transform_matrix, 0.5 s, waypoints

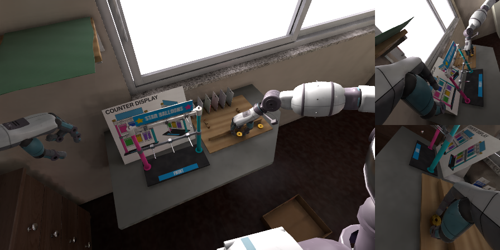R 694 -87 30, 1 0 -100, 26 97 0, 17, tips 22 33 153, 23 85 154, 8 55 93. L 508 584 419, 15 -14 -98, -69 70 -21, 20, tips 22 -30 153, 23 -86 155, 8 -54 93. Base. Camera 132 279 865, 63 -9 -77, -21 -98 -5
right matrix: -0.966 0.258 0.008 0.694 0.258 0.966 0.000 -0.087 -0.008 0.002 -1.000 0.030; gripper: 0.017; thumb: 0.022 0.033 0.153; index: 0.023 0.085 0.154; middle: 0.008 0.055 0.093
left matrix: -0.709 -0.689 0.151 0.508 -0.705 0.695 -0.140 0.584 -0.008 -0.205 -0.979 0.419; gripper: 0.020; thumb: 0.022 -0.030 0.153; index: 0.023 -0.086 0.155; middle: 0.008 -0.054 0.093
base: 0.000 0.000 0.000

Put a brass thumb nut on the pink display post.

right matrix: -0.966 0.258 0.008 0.694 0.258 0.966 0.001 -0.087 -0.008 0.003 -1.000 0.029; gripper: 0.011; thumb: 0.022 0.036 0.153; index: 0.024 0.079 0.155
left matrix: -0.709 -0.689 0.150 0.508 -0.705 0.696 -0.140 0.584 -0.008 -0.205 -0.979 0.419; index: 0.023 -0.087 0.155; middle: 0.008 -0.054 0.094
